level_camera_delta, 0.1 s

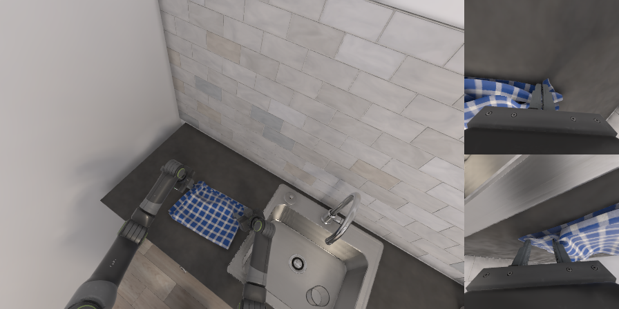R 104 1077 402, -36 73 58, -85 0 -53, 43. L -146 1067 528, 21 97 12, 47 -20 86, 2. Camera 1267, 5 83 56, 100 -6 0

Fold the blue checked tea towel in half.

R501502500499500500501 L500500500500500500501
